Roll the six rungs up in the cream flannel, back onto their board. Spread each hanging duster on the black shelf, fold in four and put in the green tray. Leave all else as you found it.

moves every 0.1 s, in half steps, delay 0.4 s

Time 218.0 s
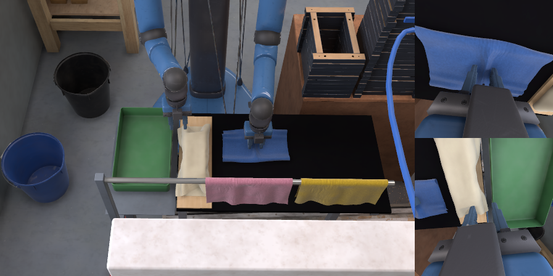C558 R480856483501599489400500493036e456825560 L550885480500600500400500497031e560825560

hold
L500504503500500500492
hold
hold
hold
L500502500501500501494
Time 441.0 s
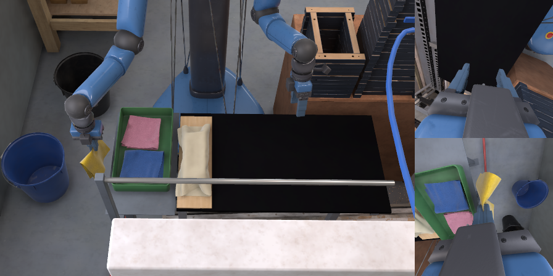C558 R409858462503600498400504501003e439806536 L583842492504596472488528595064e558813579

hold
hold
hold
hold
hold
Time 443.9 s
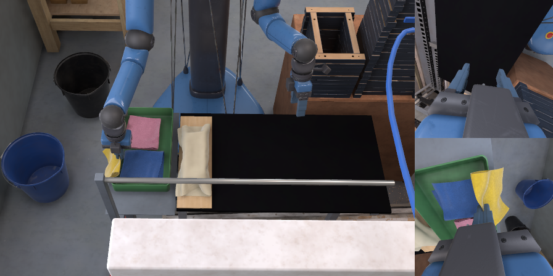C558 R430871461496600498400496502003e447809541 L583842492504596472488528595064e558813579

R530508499500500508500
R530508499500500508500
R528508501500500508500
R525508501500500508500
R524508499501500507500
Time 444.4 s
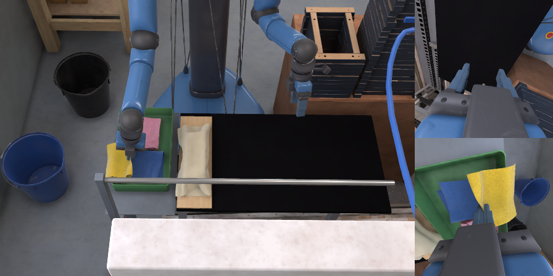C558 R439873461486599500401486501003e451809541 L583842492504596472488528595064e558813579

R524508499500500506500
R521510499498500504500
R518512502501500504500
R517510500501500504500
R516510499500500503500
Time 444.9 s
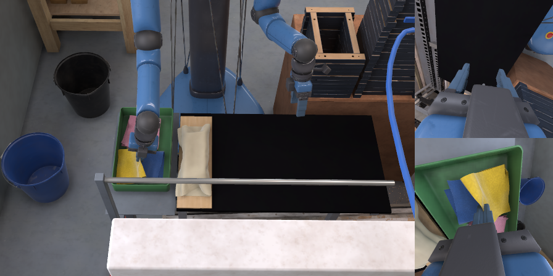C558 R446876461478598500402478501003e455809540 L583842492504596472488528595064e558813579

R514512498500500503500
R513514499
R511516500499500501500
R510516502
R507512502
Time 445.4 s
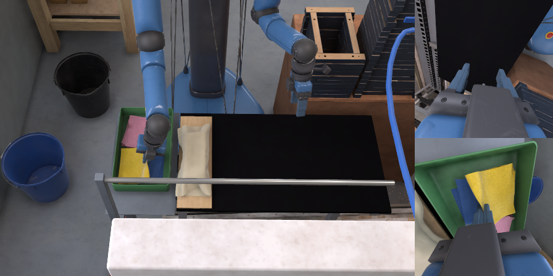C558 R451879461474597500403474501003e457809539 L583842492504596472488528595064e557813579

R506508500501500501500
hold
hold
hold
R500500500
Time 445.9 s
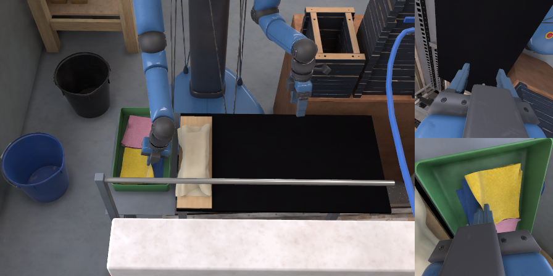C558 R454883461473596500404473502003e458808538 L583842492504596472488528595064e557813579

R503500500499500499500
R506500500
R508500500500500497505
R508498500
R506498500500500497509
R506498500500500494500
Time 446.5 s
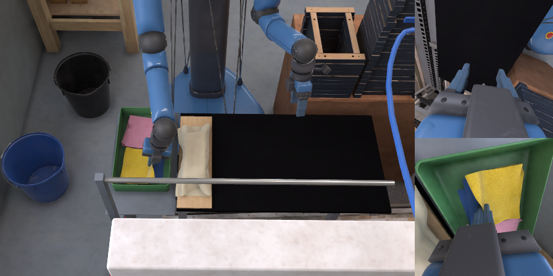C558 R455884461473596500404473502003e458808538 L583842492504596472488528595064e557813579

R507498499500500494506
R508498500499500496500
R508498500500500494507
R506498500500500494500
R506496500500500494503
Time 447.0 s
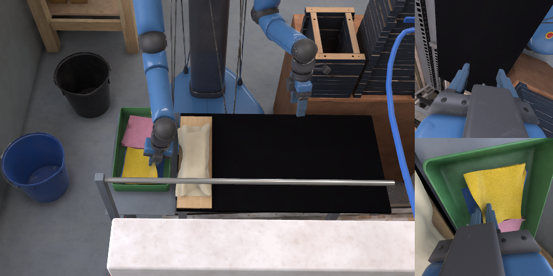C558 R457883461477597500403477501018e458808538 L583842492504596472488528595064e558813579

R504496502500500494500
R503496500499500493500
R503494500499500493500
R503492500499500493500
R503490500499500493500
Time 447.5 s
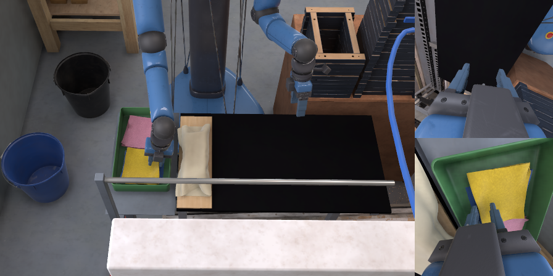C558 R459883461482598500402482501028e458808538 L583842492504596472488528595064e558813579

R503486500496500493500
R500480500497500494500
R499472501497500494500
R497462500497498494500
R496456501499498496500
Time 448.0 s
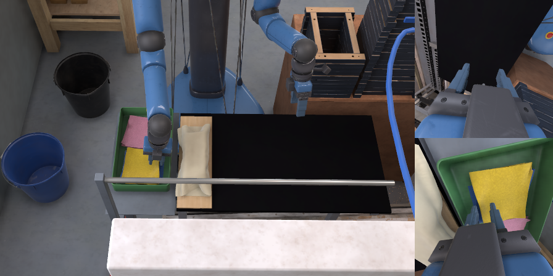C558 R460880461488599499401488502028e457809540 L583842492504596472488528595064e557813579

R494452500497500497500
R496454501496500496507
R496454504496500496500
R495454510494500497513
R494452517492500497500
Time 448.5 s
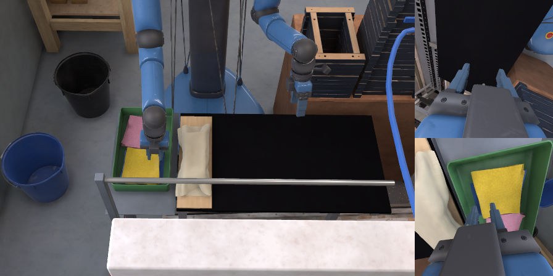C558 R459871461493600496400493501028e456810543 L583842492504596472488528595064e557813579

R494450522490500498519
R494448528487500498500
R492448532487500498506
R492450535487500498500
R493452537487500498505
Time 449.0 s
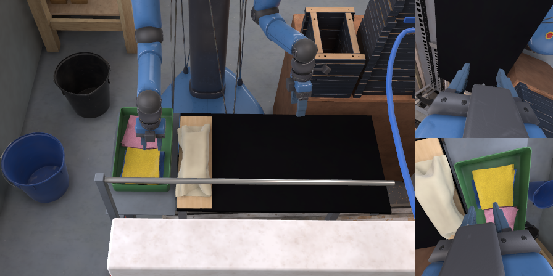C558 R458858464497599490400497501046e455811548 L583842492504596472488528595064e558813579

R495454535487500498500
R496458534490500498506
R495464530490500498500
R495472524492500500506
R495480518494500500500
